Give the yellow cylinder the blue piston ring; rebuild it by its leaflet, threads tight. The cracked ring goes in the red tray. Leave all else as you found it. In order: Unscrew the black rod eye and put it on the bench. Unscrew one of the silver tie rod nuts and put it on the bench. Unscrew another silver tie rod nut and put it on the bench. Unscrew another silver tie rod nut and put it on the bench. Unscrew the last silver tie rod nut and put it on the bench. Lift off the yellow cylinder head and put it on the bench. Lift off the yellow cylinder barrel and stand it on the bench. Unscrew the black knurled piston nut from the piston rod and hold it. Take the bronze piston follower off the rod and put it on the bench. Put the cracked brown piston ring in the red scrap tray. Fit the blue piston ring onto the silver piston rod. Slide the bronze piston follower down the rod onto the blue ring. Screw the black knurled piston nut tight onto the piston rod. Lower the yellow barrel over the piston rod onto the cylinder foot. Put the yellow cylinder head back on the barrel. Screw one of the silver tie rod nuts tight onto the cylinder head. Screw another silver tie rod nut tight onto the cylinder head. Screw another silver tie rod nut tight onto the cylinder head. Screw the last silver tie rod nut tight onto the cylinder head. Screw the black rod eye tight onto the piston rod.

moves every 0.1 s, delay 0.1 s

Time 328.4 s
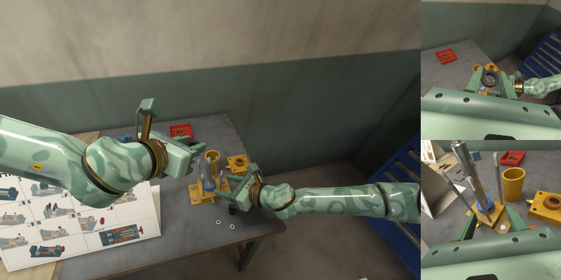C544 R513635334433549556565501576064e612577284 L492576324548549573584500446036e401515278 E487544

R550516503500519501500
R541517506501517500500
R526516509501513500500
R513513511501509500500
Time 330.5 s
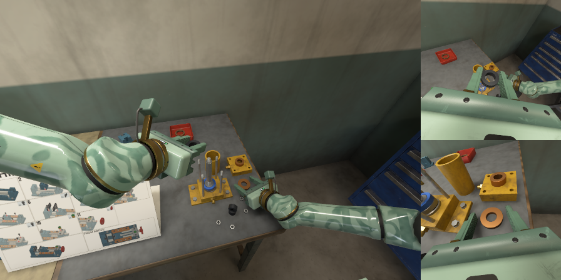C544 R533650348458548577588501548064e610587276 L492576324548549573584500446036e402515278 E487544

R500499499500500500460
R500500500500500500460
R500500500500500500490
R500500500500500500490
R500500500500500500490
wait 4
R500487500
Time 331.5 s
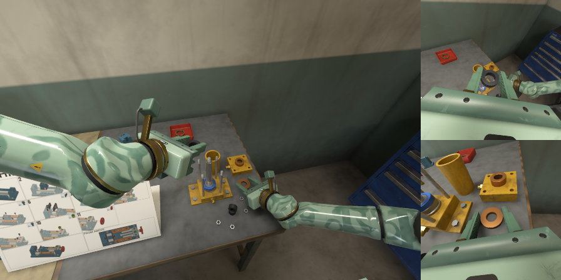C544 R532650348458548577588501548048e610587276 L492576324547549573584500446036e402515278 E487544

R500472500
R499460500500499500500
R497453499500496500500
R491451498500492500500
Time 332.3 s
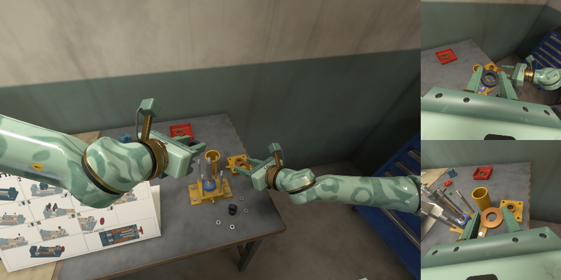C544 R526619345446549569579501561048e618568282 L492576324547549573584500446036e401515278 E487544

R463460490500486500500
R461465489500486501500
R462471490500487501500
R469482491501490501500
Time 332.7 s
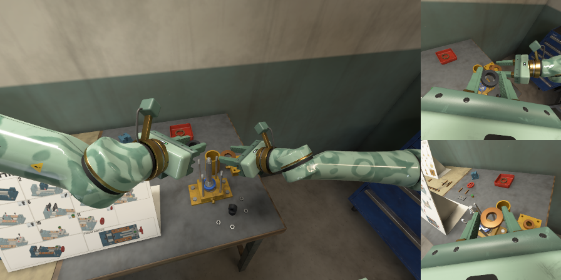C544 R511602341433549556564501577048e615561290 L492576324547549573584500446036e402515278 E487544

R476493493501493501500
R484502495500495500500
R492507497500496500500
R497506498
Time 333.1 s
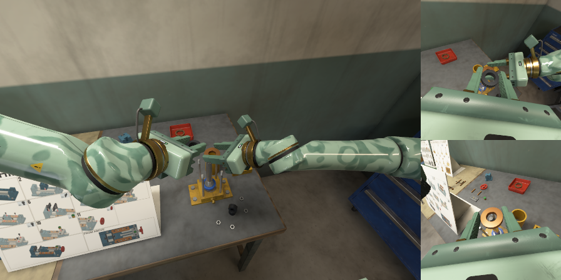C544 R500598338427548548555501584048e609560296 L492576324547549573584500446036e402515278 E487544

hold
hold
hold
hold
R498503501
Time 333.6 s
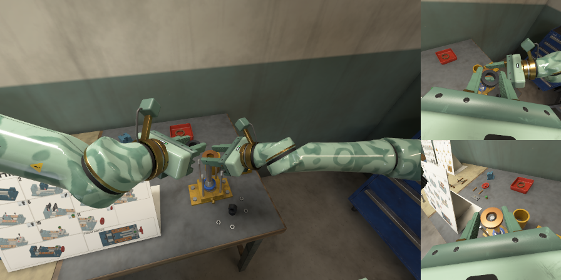C544 R499600338426548546553501585048e609561296 L492576324548549573584500446036e402515278 E487544

R497508501
R497510500
R499510500
R501510500
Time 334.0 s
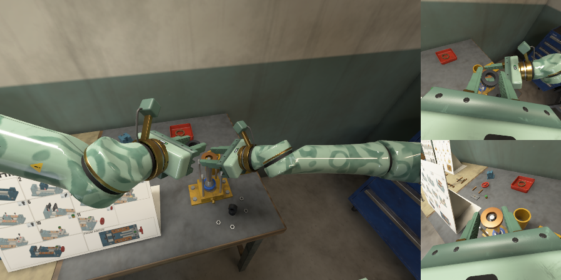C544 R498603338426548546553501585048e607563297 L492576324547549573584500446036e402515278 E487544

R501509500
R500505499
hold
hold
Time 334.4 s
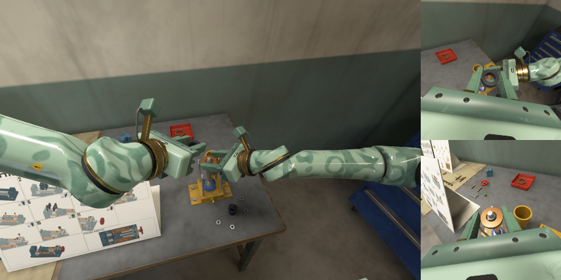C544 R498607338426548547553501585048e607565296 L492576324547549573584500446036e401515278 E487544

hold
R500511500
R500523500
R500528499
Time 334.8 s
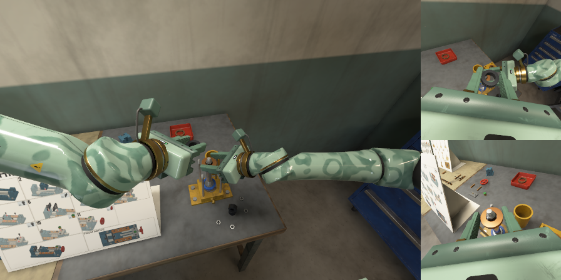C544 R498610338426548546553501585048e607567296 L492576324547549573584500446036e402515278 E487544

R500529499
R500530499
R500530499
R501526500
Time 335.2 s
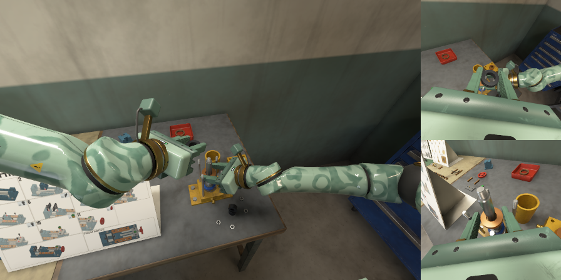C544 R498624339426548546553501585048e604575293 L492576324547549573584500446036e402515278 E487544

R501520500
R500514499
R500510499
R500510499
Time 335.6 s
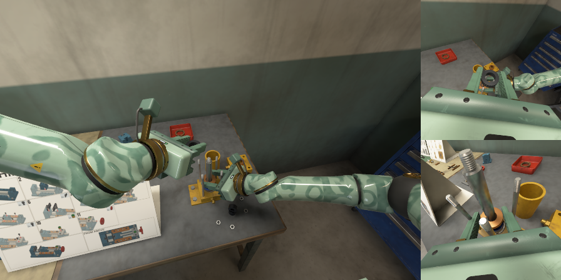C544 R498632339425548546553501585048e602580291 L492576324547549573584500446036e401515278 E487544

R500509499
R501505499
hold
hold
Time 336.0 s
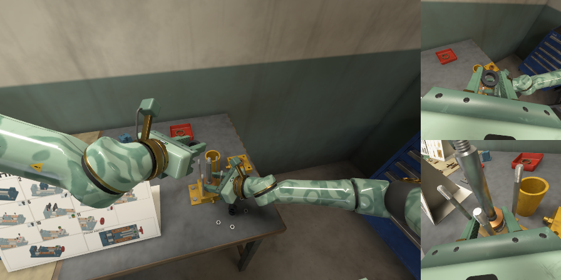C544 R498635339425548547553501585048e601583290 L492576324548549573584500446036e402515278 E487544

R500501500500500500510 L504506506
R502500499500500500508 L508514513
R509494492 L508527515
R520487486 L506537513
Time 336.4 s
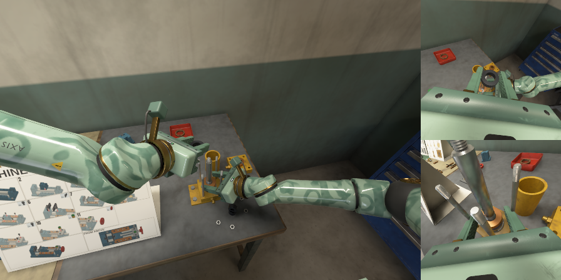C544 R500634337426548547554501584056e603582288 L494583329547550573584500446036e405521281 E487544

R530480480 L506542512
R535477478497502501500 L506540512
R530481482484510503500 L507531512
R522486486470518505476 L507519513
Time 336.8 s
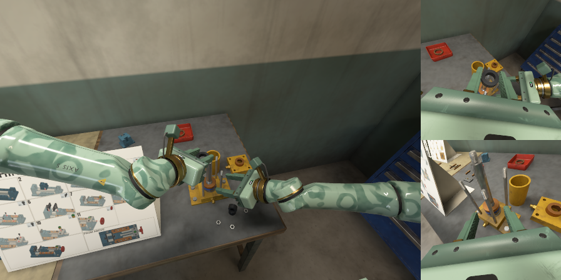C544 R512626330427550547557506582056e614575283 L497599334548549573584500445036e408533285 E487544

R518486489464523506500 L507509512
R516485490464526506500 L506503510
R515484490465528505500 L504499506500499500500
R515483490465529504500
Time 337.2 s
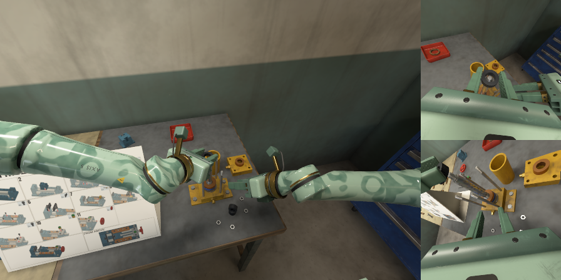C544 R520620325437567541577547543032e620565282 L500603339548549573584500445036e412538287 E487544

R513481491467531502500
R512481492469533501500
R511480493471534500500
R511479493473536499500
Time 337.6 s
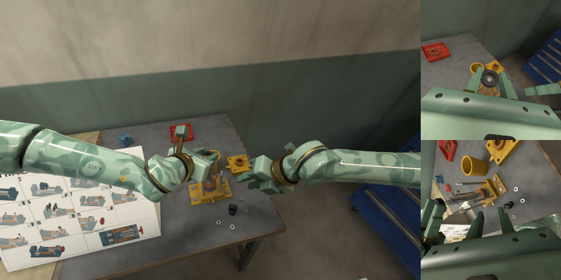C544 R526612321452582531580555477032e621559284 L500602339547549573584500446036e413538288 E487544

R510478493474537498500
R510478493476538497500
R510478494478539496500
R509478494480540494500
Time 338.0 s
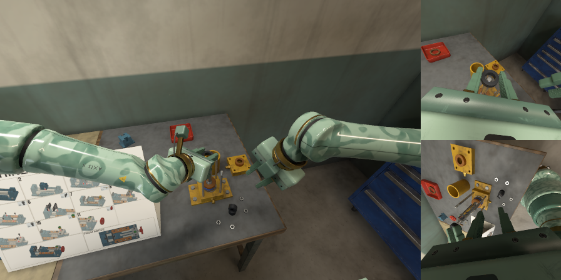C544 R531603318469593520550534420032e618554289 L500602339547549573584500446036e413538288 E487544

R509477494482541493500
R508476494484541492500
R508479494487539491500
R508483495489536490500
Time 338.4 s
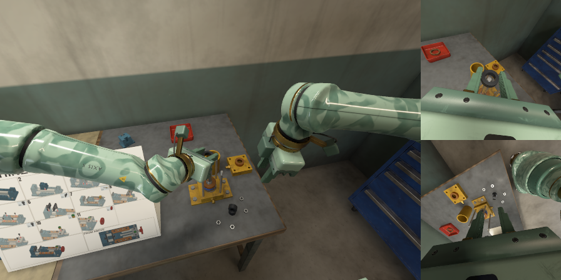C544 R535594315488599508494508400032e613546296 L500602339547549573584500446036e413538288 E487544

R506492497492527492500
R503501498496518495500
R502503499498509497500
hold
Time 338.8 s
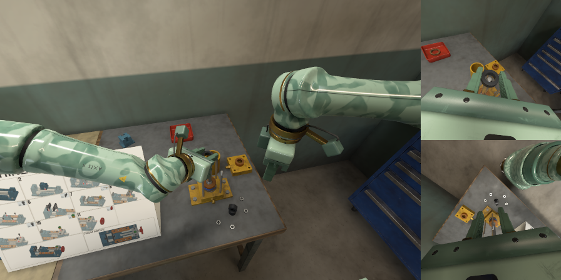C544 R538592314499600501458500409032e608539301 L500602339547549573584500446036e413538287 E487544

hold
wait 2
L501504501501500500500
L502508502502501499500
L502510501502501499500
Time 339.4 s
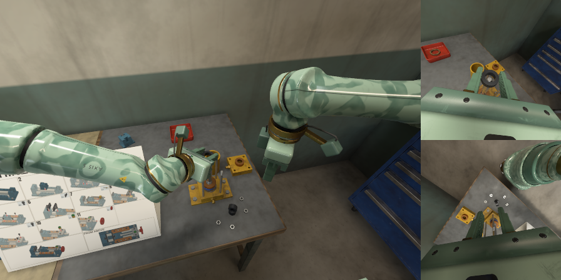C544 R538592314500600500458500409032e608539301 L500603339547549573584500446036e413539288 E487544

L501511500
L500511499
L500509499
L500506499
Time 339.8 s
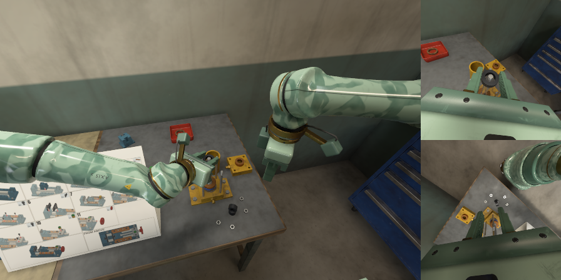C544 R538592314500600500458500409032e608539301 L501608340548547574584500445036e413544288 E487544

hold
L500499500
hold
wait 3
L500499499
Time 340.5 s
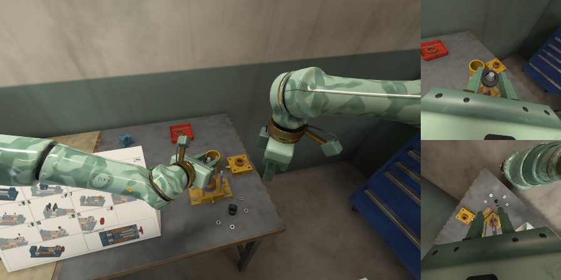C544 R538592314500600500458500409032e608539301 L501610340548547574584500445036e413545288 E487544

hold
L500499499
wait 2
R497491501500509500500 L500512500
R492483504500519500500 L500525500
R481485511500530500500 L500531499
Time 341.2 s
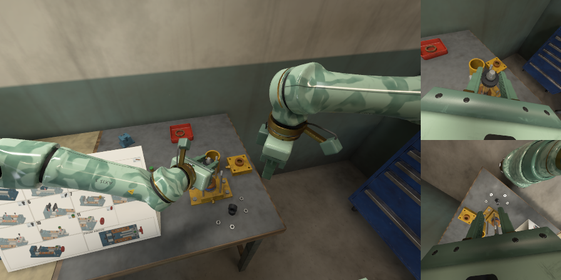C544 R537589315499600500449500414032e608538301 L501613340548547574584500445036e413547288 E487544

R470490518500541500500 L499532499e506523498
R464496522500548500500 L499530499
R462502523500552500500 L499525499
R461508523500553500500 L500518498
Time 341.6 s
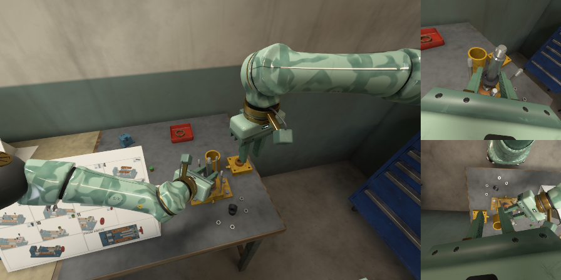C544 R522586324500600500404500472032e592529310 L501628339548547574584500445036e416560286 E487544

R461512523501552501500 L500513498
R463515523501552501500 L500511499
R467518521501550501500 L500510500
R475521516501543501500
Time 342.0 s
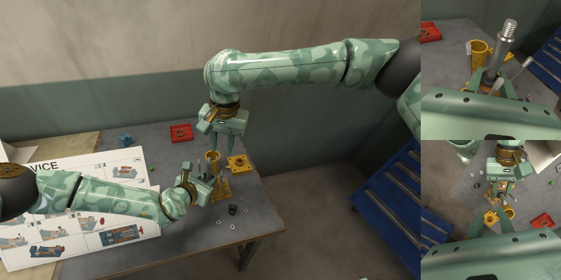C544 R507592334500600500408500540032e578526315 L501633339548547574583500445036e417563285 E487544

R483521510501533501500 L500502499
R492518504500521501500
R497514501500510501500
R499508500501504500500
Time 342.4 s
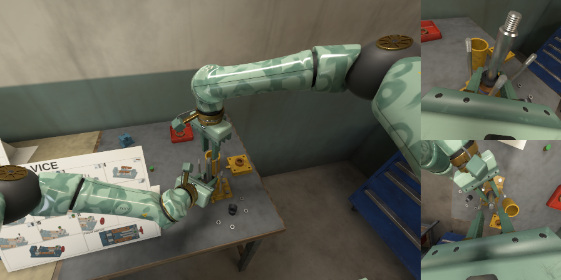C544 R501600338500600499435500576032e567528317 L501634339548547574583500445036e418565285 E487544

R500503499
hold
hold
hold
R498510499500504501500
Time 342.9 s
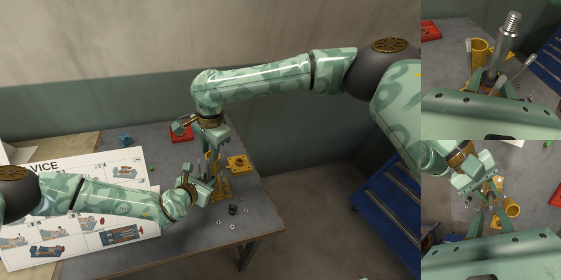C544 R501602338500600500436500577032e567529317 L501634339548547574583500445036e418565285 E487544

R497520498500509501500
R498523498500510500500
R500521499500509500500
R500512500500506500500
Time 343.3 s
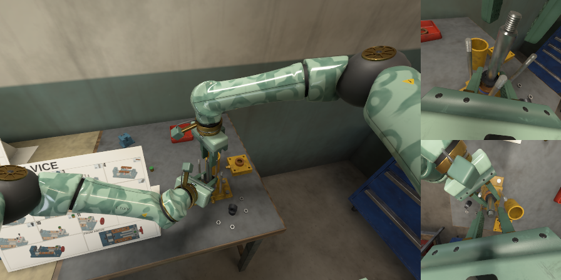C544 R500609337499600500444500583032e566532318 L501634339549547574583500445036e418565285 E487544

R500504500500502500476
hold
hold
hold
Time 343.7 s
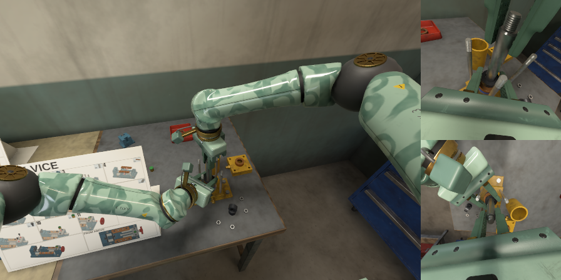C544 R500612338499600500449500586019e565534318 L501634339549547574583500445036e417565285 E487544

R500499500500498500500 L500500499
R502499500500488500500 L501500499
R503499500500476500500 L503500500
R503499501500461500500
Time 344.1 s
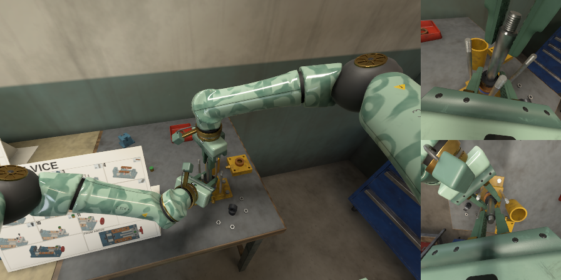C544 R500612337499600500442500582019e566535318 L501634339548547574584500445036e418565285 E487544

R501499500500450500500
R500499500500445500500
R500499499500445500500
R500499499500444500500
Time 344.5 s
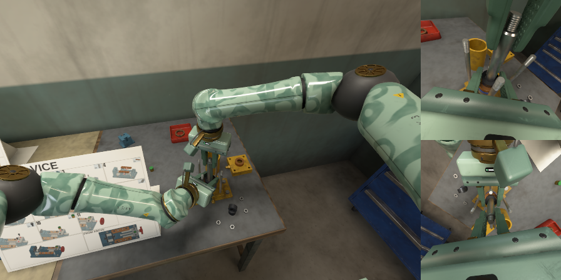C544 R501612338500600500403500524019e567540318 L502634339548547574584500445036e418565285 E487544

R500499500500444500500
R500500500500445500500
R500500499500444501500
R500500499500444501500
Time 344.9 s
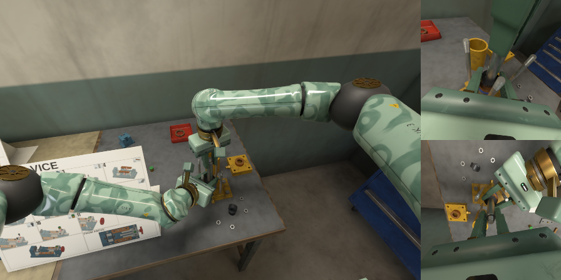C544 R501612338500600500418500442019e568545318 L502634339548547574584500445036e418565285 E487544

R500500499500444500500
R499500499500444501500 L500500500
R499500499500444501500
R499500498499445500500
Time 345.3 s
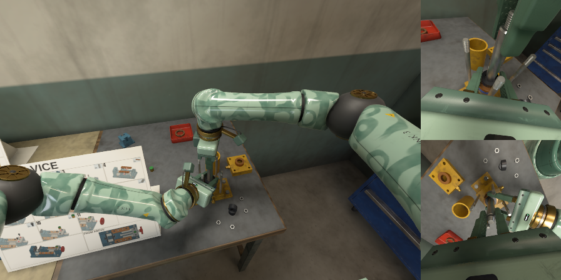C544 R501612338500600500491500400019e569551317 L502634339548547574584500445036e418565285 E487544

R499500499499444500500
R500500498499444501500
R500500498499444501500
R500500498499444500500 L500500500
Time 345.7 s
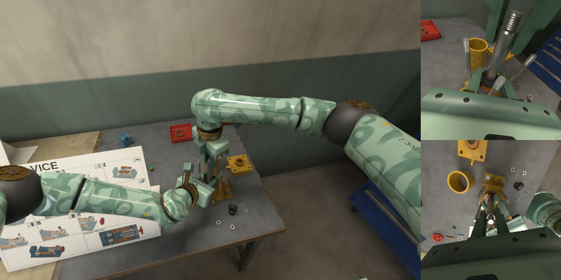C544 R501612338500600501570501428019e569556316 L502634339548547574583500445036e418565285 E487544

R499500498499444500500e499515496
R500500498499444501500
R500500498499444501500
R500500498500445501500 L500500501
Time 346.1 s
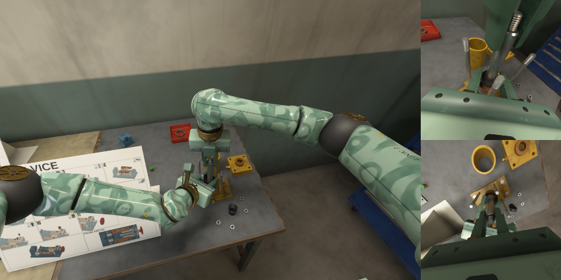C544 R501612338500600501600500507019e569562315 L502634339549547574583500445036e418565285 E487544

R500501498500444501500
R500501498499444501500
R500501498499443501500
R500501498499445501500
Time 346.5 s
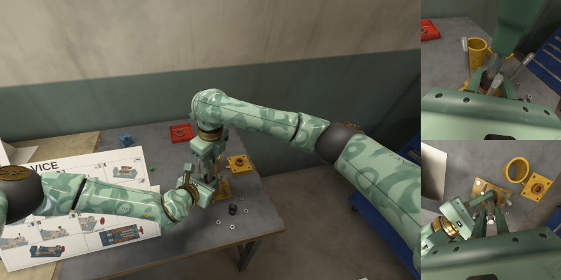C544 R501612338500600501560500580019e568566313 L502634339549547574583501445036e418565285 E487544

R500501498499447501500e497514495
R500501498499468501500
hold
R500501499
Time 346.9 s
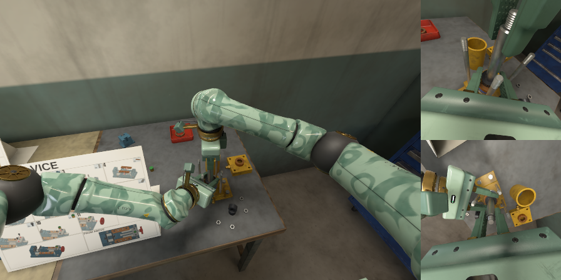C544 R501612338499600501493499600019e567571312 L502634339549547574583500445036e418565285 E487544

R500501499499500500500
R500501499499500500513
hold
hold
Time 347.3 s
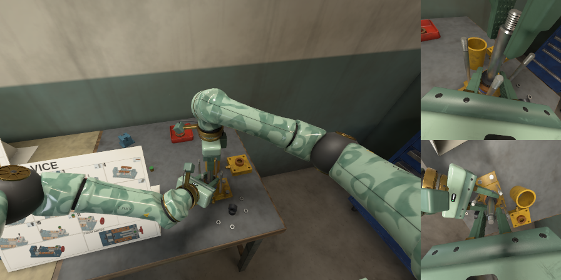C544 R501612338499600501493499600032e567571312 L502634339549547574583500445036e418565285 E487544

hold
R500499499500504500500
R500499500500525500500
R500499500500547500500
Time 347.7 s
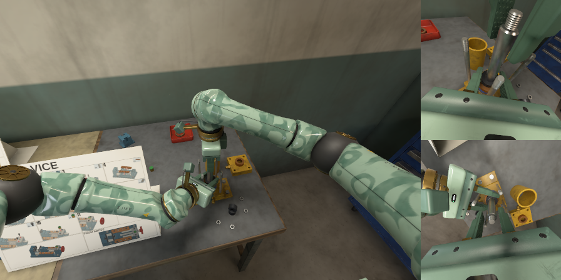C544 R501612338499600500501500600032e567571312 L502634339549547574583500445036e418565285 E487544

R500500500500556499500
R500500500500557499500
R500499500500558500500
R500499500500558500500
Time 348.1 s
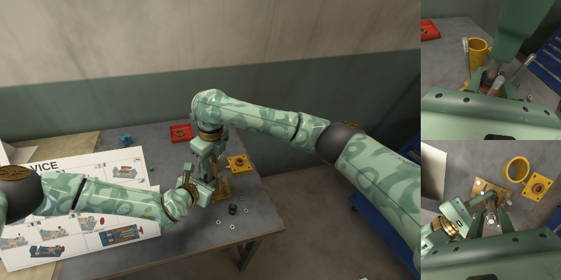C544 R501612338500600501576500565032e568565314 L502634339549547574583500445036e418565285 E487544

R500499500500558499500e502491502 L500500500
R500499500500558499500
R500500500500557500500
R500500500500557500500
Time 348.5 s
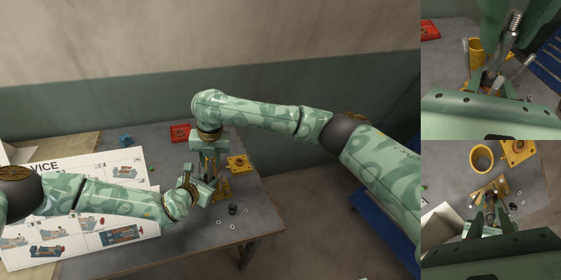C544 R501612338500600501598500481032e569561315 L502634339548547574583500445036e418565285 E487544

R500499500500558500500
R500499500500558500500
R500499500499558500500
R499499500499558500500
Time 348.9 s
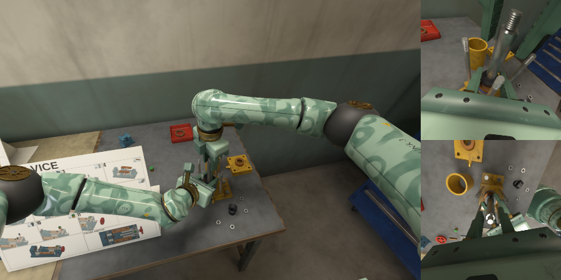C544 R501612338500600500536500407032e569554317 L502634339548547574583500445036e418565285 E487544

R499499500500557500500
R500499499500557499500
R500500499500558500500
R500500500500558500500
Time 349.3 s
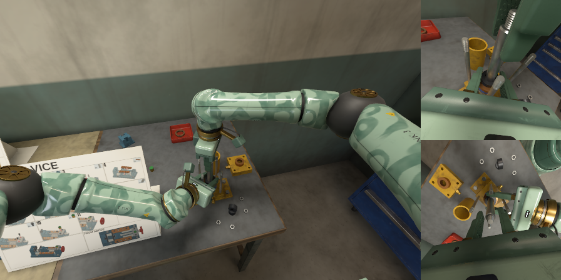C544 R501612338500600500460500408032e569549317 L502634339548547574583500445036e418565285 E487544

R500499500499557500500
R500499500499557500500
R500499500500557500500
R500499500500558500500
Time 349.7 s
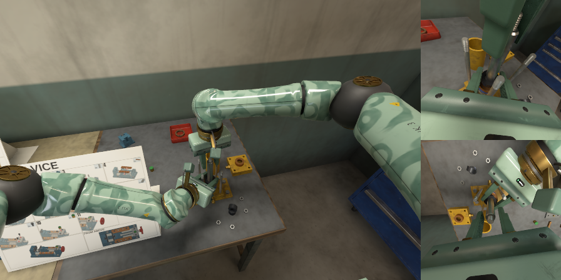C544 R501612338499600500401499484032e568542318 L502634339548547574583500445036e418565285 E487544

R500499500500559500500
R500499500500554500475
R500500500500532500500
R500500500500511500500
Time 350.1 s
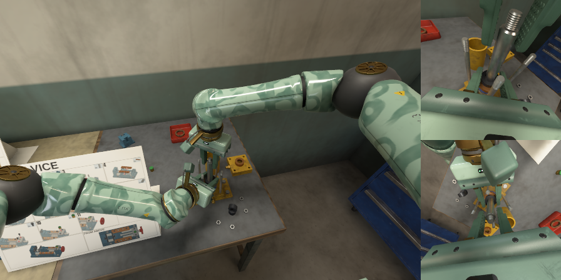C544 R501612338499600500415500552020e567538318 L502634339548547574583500445036e418565285 E487544

hold
R500500500500496500500
R500500500500475500500
R500500499500453500500
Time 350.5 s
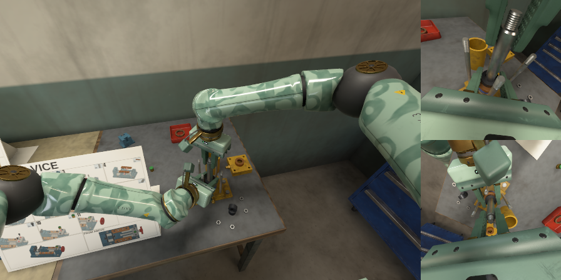C544 R501612338499600500413499549019e567537318 L502634339548547574584500445036e418565285 E487544

R500500499500443500500
R500500499500441500500
R500500499500442500500
R500500499500443500500
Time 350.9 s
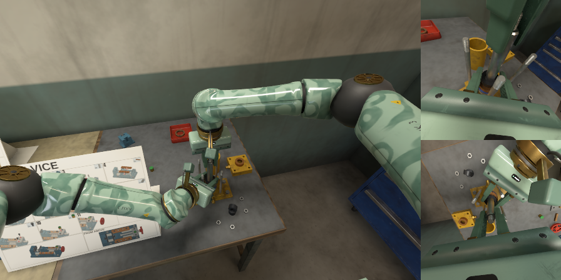C544 R501612338500600500406500466019e568543318 L502634339548547574584501445036e418565285 E487544

R500500499500442500500
R500500499500442500500 L500500500
R500500499500443500500
R500501499500442500500
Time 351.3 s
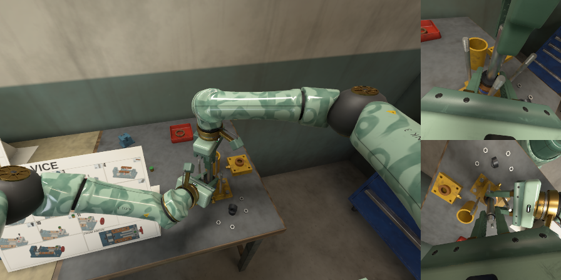C544 R501612338500600500467500406019e569548317 L502634339548547574583501445036e418565285 E487544

R500501499500441501500
R500501499500441501500
R500501499500442501500e501516497 L500501501
R500501499500442501500
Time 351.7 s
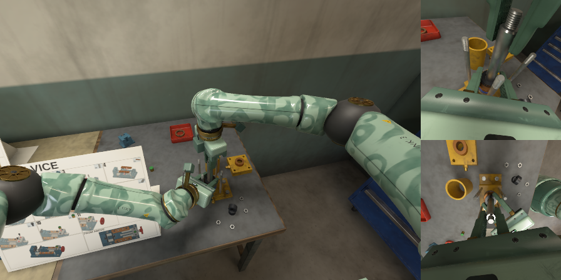C544 R501612338500600501562500422019e569555316 L502635339548547574583501445036e418565285 E487544

R500501498499442501500
R500501499499441501500
R500501499499441501500
R500501498500442501500
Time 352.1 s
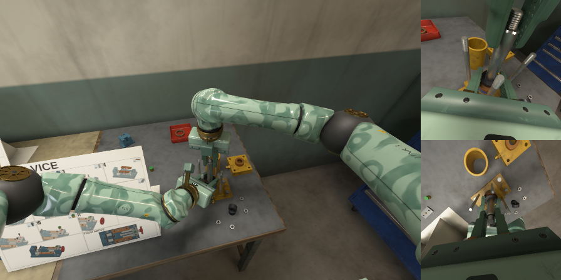C544 R501612338500600501600500500019e569560315 L502635339549547574583501445036e418565285 E487544

R500501498499442501500
R500501499499442501500
R500501499499442501500e498516495
R500501498499441501500
